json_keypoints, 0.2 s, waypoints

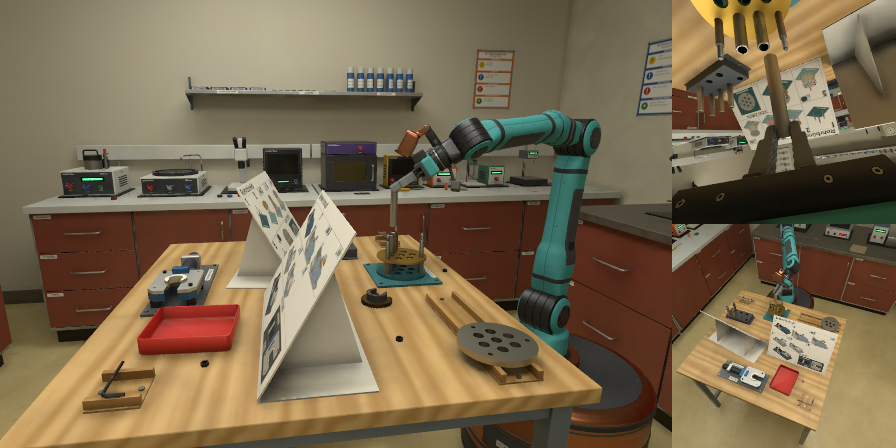R 590 317 1106, 82 -6 -57, 7 100 0, 18. Base. Camera 587 1414 1262, 15 -96 -23, -99 -15 0
{"arm": {"points": [492.2, 324.2, 1174.9, 588.9, 298.1, 1106.2, 591.5, 335.8, 1106.0]}, "base": [0.0, 0.0, 0.000]}

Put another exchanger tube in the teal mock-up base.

{"arm": {"points": [473.2, 338.4, 1121.3, 570.8, 318.0, 1053.1, 572.5, 346.7, 1052.9]}, "base": [-0.2, -0.1, 0.000]}
